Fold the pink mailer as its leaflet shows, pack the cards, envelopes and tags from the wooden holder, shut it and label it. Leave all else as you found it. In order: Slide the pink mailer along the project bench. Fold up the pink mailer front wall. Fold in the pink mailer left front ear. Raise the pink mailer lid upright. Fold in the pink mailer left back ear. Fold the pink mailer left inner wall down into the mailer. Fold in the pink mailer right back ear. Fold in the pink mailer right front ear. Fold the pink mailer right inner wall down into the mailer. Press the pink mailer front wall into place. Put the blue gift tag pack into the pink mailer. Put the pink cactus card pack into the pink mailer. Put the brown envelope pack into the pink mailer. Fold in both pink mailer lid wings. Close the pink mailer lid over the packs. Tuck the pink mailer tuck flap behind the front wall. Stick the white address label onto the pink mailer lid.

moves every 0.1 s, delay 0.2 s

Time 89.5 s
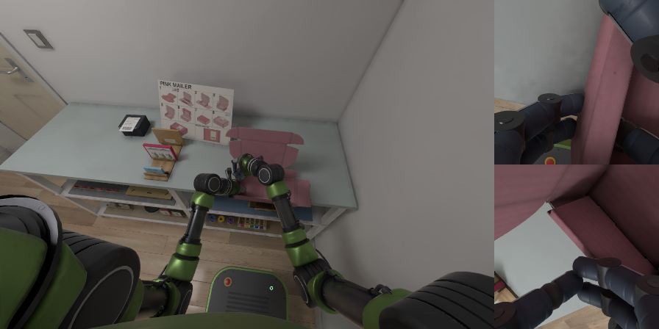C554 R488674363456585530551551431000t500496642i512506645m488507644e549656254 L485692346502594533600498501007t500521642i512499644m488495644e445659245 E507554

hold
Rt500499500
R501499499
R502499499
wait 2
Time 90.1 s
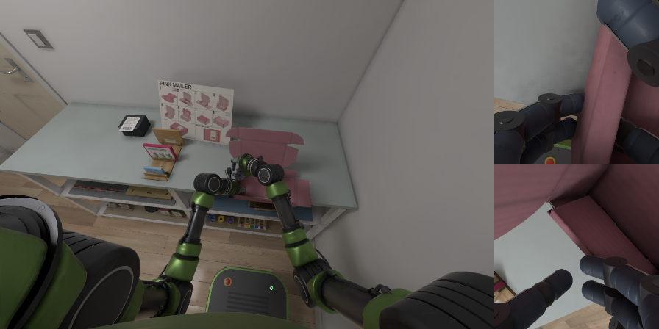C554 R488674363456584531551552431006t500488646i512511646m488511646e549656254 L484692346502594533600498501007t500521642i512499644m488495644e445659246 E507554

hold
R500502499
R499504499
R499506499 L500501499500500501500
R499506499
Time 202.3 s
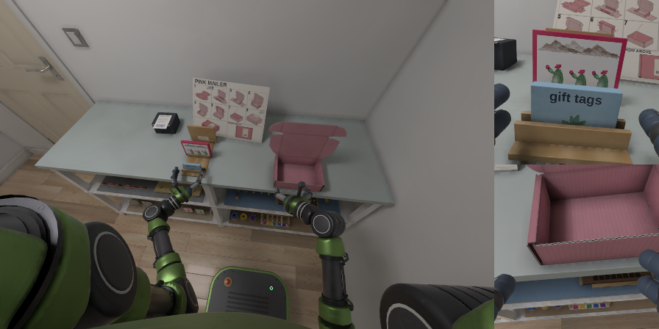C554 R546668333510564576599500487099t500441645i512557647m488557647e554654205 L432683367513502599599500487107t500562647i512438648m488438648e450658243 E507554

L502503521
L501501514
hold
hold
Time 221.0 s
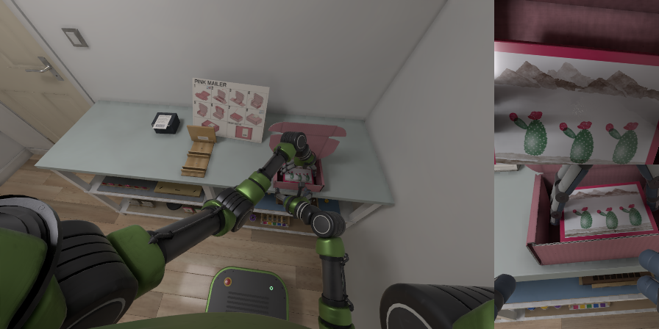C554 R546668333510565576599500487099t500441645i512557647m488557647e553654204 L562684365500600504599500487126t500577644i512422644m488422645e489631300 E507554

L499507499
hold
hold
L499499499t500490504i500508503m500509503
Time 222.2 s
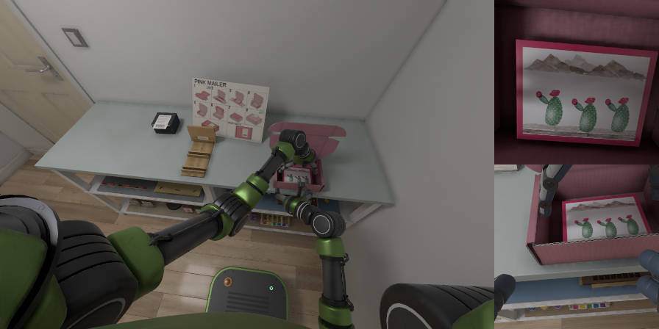C554 R546668333510564576599500487099t500441645i512557647m488557647e553654205 L559677365502599510599500487126t500583641i512417641m488418642e487634297 E507554

L439499515520501498500
L438501519521500498500
L438502521521499498500
L439503523520499497500
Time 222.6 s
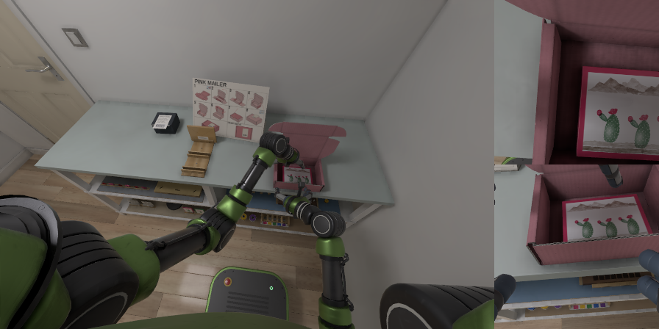C554 R546668333510564576599500487099t500441645i512557647m488557647e554654205 L544674369504596529599499486126t500588637i512413638m488413639e475645289 E507554

L440503524520500497500
L441503526520500497500
L441503526520500498500
L441504527519499498500
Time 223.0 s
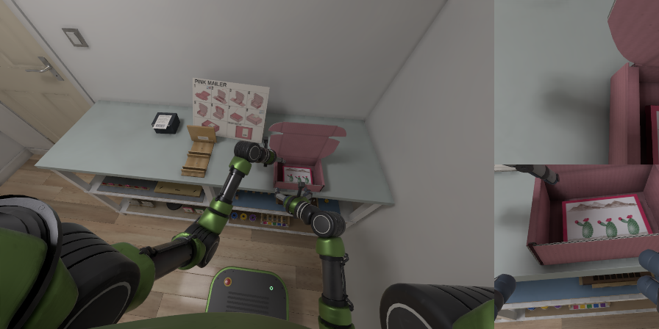C554 R546668333510564576599500487099t500441645i512557647m488557647e554654205 L520675380508584553599499486126t500588637i512413638m488413639e462652280 E507554

L441504527519499498500
L442504527520499497500
L442504527520499498500
L442504527520499498500
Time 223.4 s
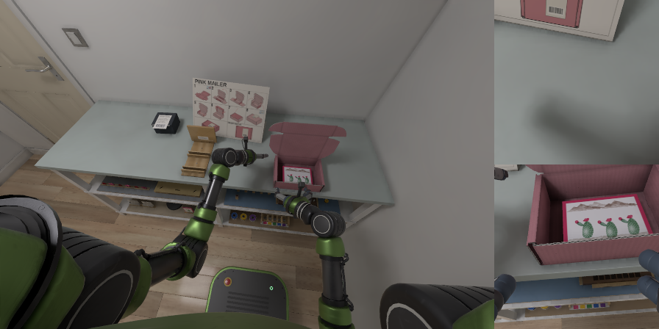C554 R546668333510564576599500487099t500441645i512557647m488557647e554654205 L503676389510572569599499487126t500588637i512413638m488413639e454655273 E507554

L441504528520499498500
L441505527520499498500
L441505527520499498500
L441505527520500498500
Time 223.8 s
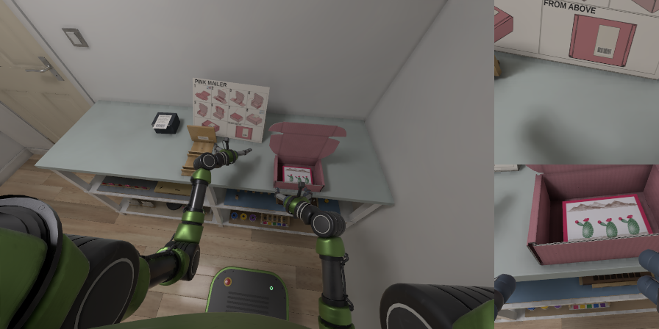C554 R546668333510564576599500487099t500441645i512557647m488557647e554654205 L481677401512551585599498487126t500588637i512413638m488413639e448656270 E507554

L441505527521500499500
L441505527521500499500
L442505526521499499500
L441504525521499499500
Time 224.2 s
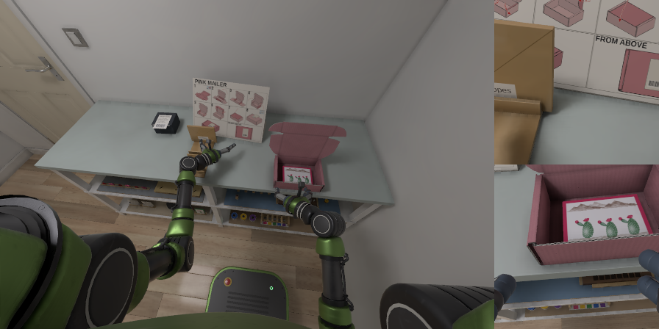C554 R546668333510564576599500487099t500441645i512557647m488557647e554654205 L460679411514529595599499486126t500588637i512413638m488413639e444655274 E507554

L444504523520499499500
L460502516514500499500
hold
L495499501
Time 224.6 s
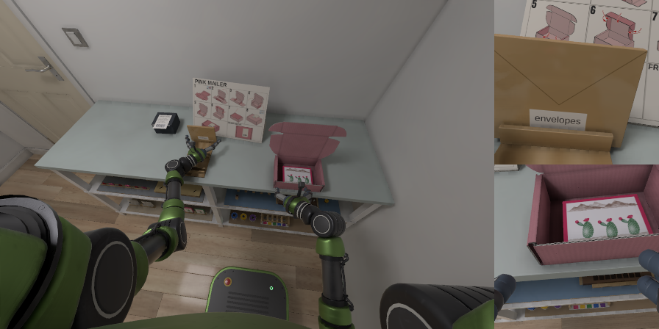C554 R546668333510564576599500487099t500441645i512557647m488557647e554654205 L441680420513505599599500487126t500588637i512413638m488413639e437651286 E507554

hold
hold
hold
hold
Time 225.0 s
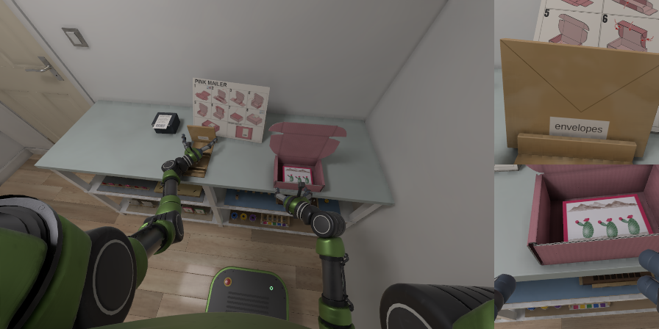C554 R546668333510564576599500487099t500441645i512557647m488557647e554654204 L438680421514502599599500486126t500588637i512413638m488413639e434648290 E507554

hold
L502499499
hold
hold
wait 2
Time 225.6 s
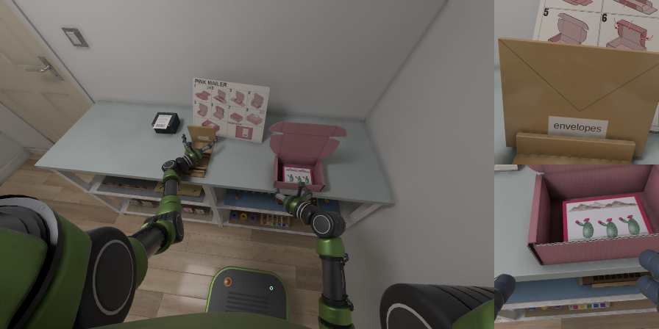C554 R546668333510564576599500487099t500441645i512557647m488557647e554654204 L438680421514502599599500486126t500588637i512413638m488413639e435648290 E507554

L502500507t500507495i500493495m500493495
L504501515
L506502521
L506502521500499500500
L505501514
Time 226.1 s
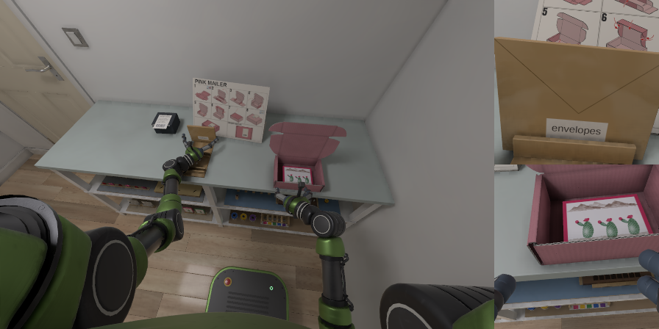C554 R546668333510564576599500487099t500441645i512557647m488557647e554654205 L438680422514502599599500486126t500591635i512410636m488410637e434647293 E507554

hold
L501500501
hold
hold
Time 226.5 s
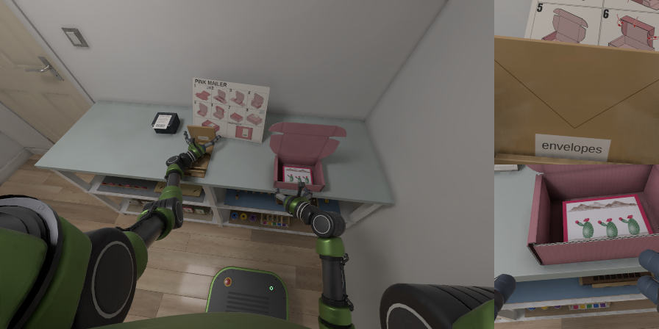C554 R546668333510564576599500487099t500441645i512557647m488557647e554654204 L440681429513502599599500487126t500594633i512407634m488406634e434643300 E507554

Lt500495504i500505503m500504503
Lt500494505i500506504m500505504
L500499499
Lt500495503i500504503m500505503
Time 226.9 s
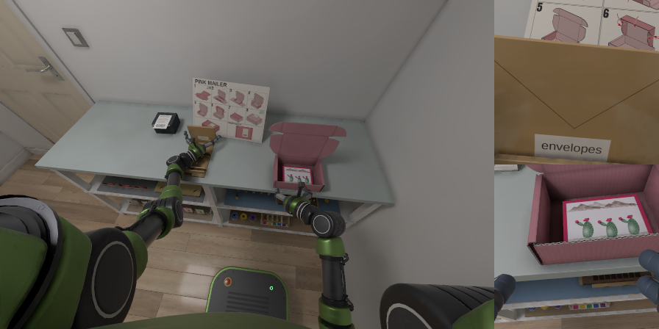C554 R546668333510564576599500487099t500441645i512557647m488557647e554654205 L440681429513502599599500487126t500593633i512407634m488407634e434642301 E507554

Lt500494504i500504503m500507505
Li500504503m500507504
Li500504503m500506504
Lt500496503i500504503m500506504
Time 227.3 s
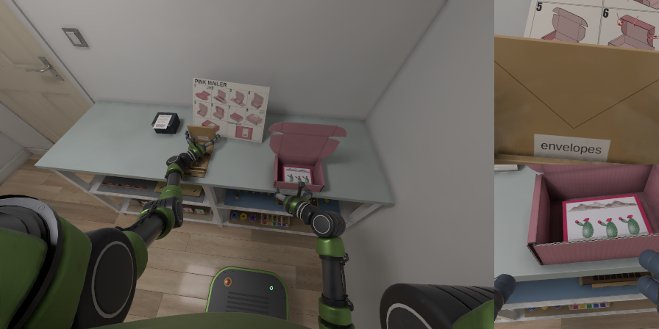C554 R546668333510564576599500487099t500441645i512557647m488557647e554654205 L440681429513502599599500487126t500587638i512413638m488412638e434642301 E507554

L500499499t500501500i500504503m500501500
Li500505503m500500499
Lt500496502i500501501m500503502
Lt500490505i500503501m500507504
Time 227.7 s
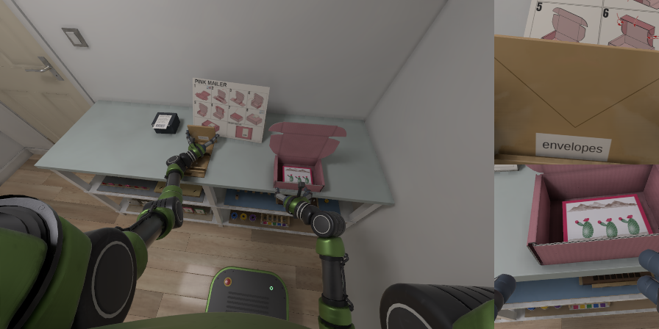C554 R546668333510564576599500487099t500441645i512557647m488557647e554654205 L440681429513502599599500487126t500583641i512417641m488417642e434642300 E507554

Lt500485506i500507502m500511505
Lt500484506i500510504m500513505
hold
Li500509504
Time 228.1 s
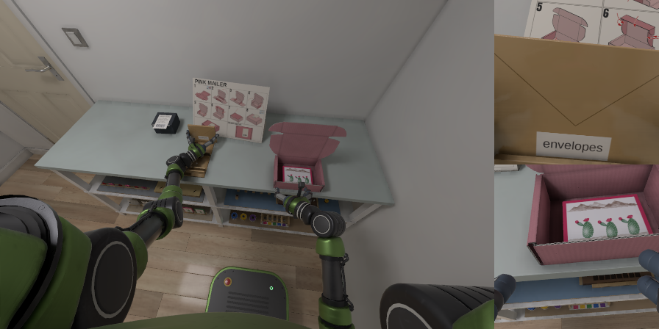C554 R546668333510564576599500487099t500441645i512557647m488557647e554654205 L440681429513502599599500487126t500582642i512418642m488419643e434642300 E507554

L500496500m500512505
L500489499
L501481498
L506475491498500500500
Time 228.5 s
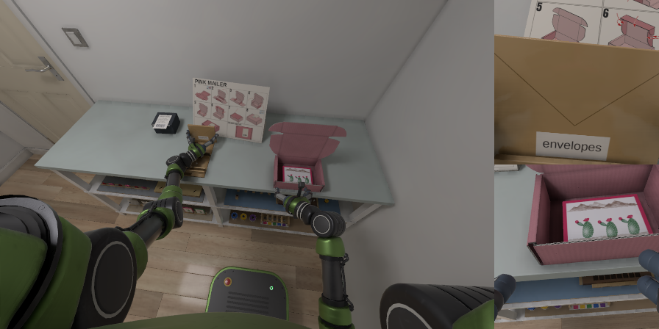C554 R546668333510564576599500487099t500441645i512557647m488557647e554654205 L440681429513502599599500487126t500580643i512420643m488420643e434642300 E507554

L513474481495500501500
L523476468491500501500
L530480457488500502500
L535483450485500502500
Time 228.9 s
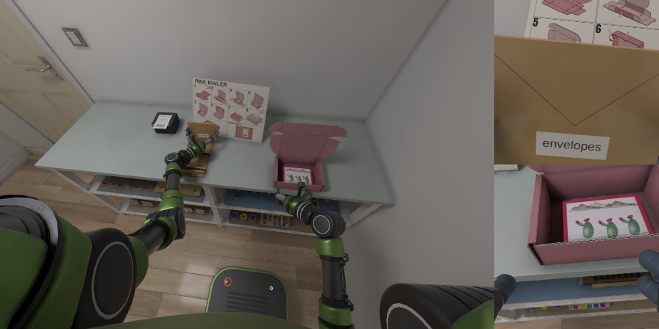C554 R546668333510565576599500487099t500441645i512557647m488557647e554654204 L443674425513506599599500487126t500579643i512420643m488419643e436647293 E507554

L536485448485500502500
L537485447484500502500
L537486448484500501500
L537486448484500501500
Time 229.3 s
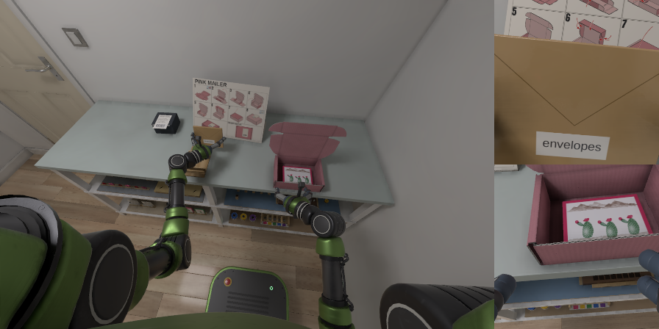C554 R546668333510564576599500487099t500441645i512557647m488557647e554654205 L454669409512524596599500487126t500579643i512420643m488419643e442655274 E507554

L538487450484500501500
L543490456483500502500
L548492463482501502500
L554496471481501502500
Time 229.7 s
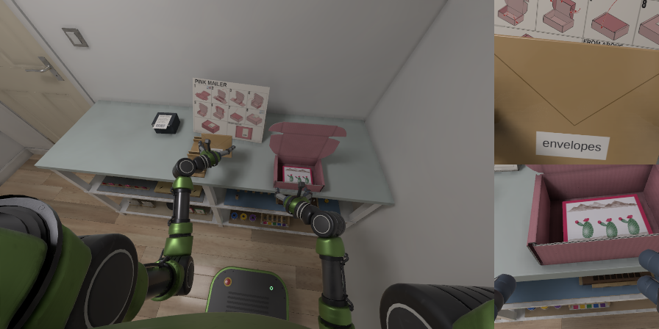C554 R546668333510564576599500487099t500441645i512557647m488557647e554654205 L467665391511542590599500487126t500579643i512420643m488419643e445658260 E507554

L558498477480500502500
L561499480480500502500
L562499481480500502500
L562499481480500502500
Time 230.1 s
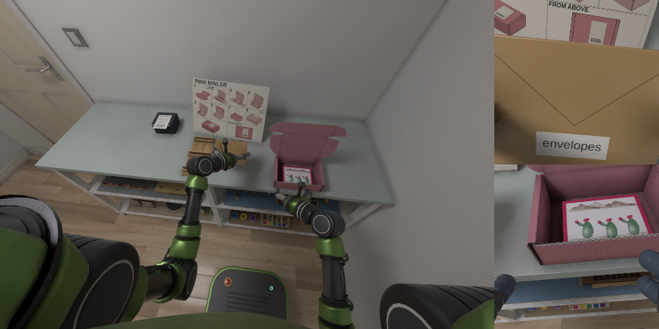C554 R546668333510564576599500487099t500441645i512557647m488557647e554654205 L485664381510562578599500487126t500579643i512420643m488419643e447658258 E507554

L561499481479500502500
L561499481479500502500
L561499481479501502500
L562501482480501502500
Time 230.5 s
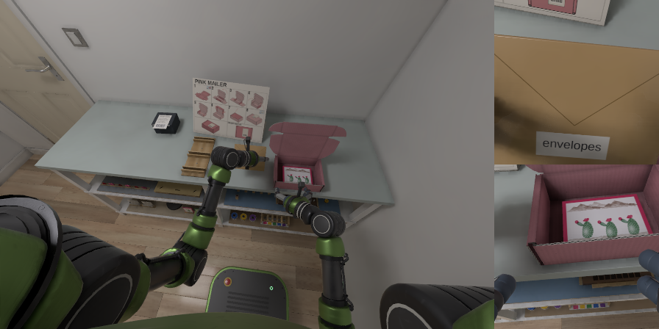C554 R546668333510564576599500487099t500441645i512557647m488557647e554654205 L507665374507579561599500488126t500579643i512420643m488419643e453656268 E507554

L562502484480501502500
L562505488480500502500
L562508493481500502500t500489505i500510504m500513505
L562512497481500501500
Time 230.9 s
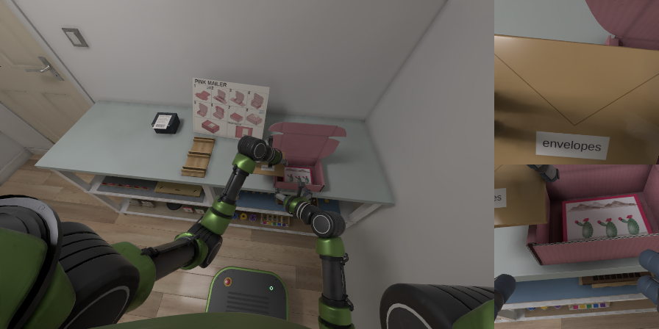C554 R546668333510564576599500487099t500441645i512557647m488557647e554654205 L528666367505591540599501487126t500579643i512420643m488419643e464652279 E507554

L562513499482500501500
L562514500482500501500
L558513501483500501500
L541509500488500501500
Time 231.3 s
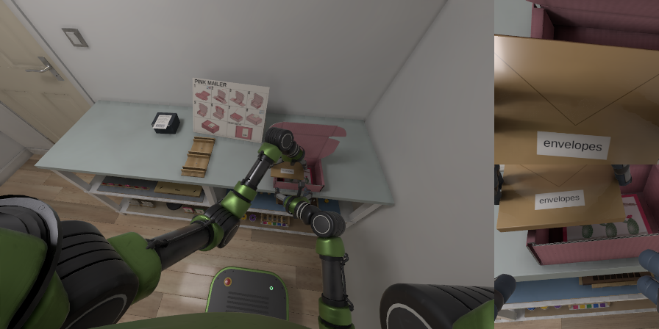C554 R546668333510564576599500487099t500441645i512557647m488557647e554654205 L547670366502598521599501487126t500580643i512420643m488420643e478642291 E507554

hold
L505500499
hold
hold
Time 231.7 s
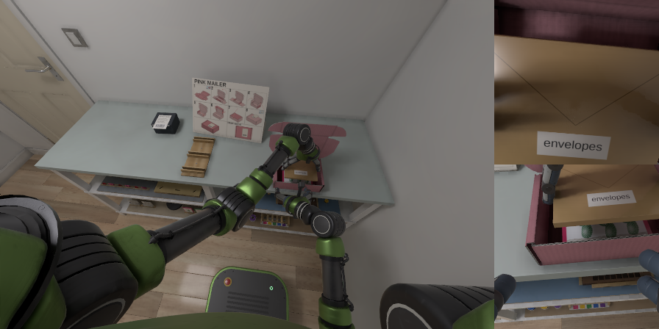C554 R546669333510565576599500487099t500441645i512557647m488557647e553654204 L562673365500600505599501487126t500580643i512420643m488420643e489630300 E507554

hold
hold
L498499500
L497499500
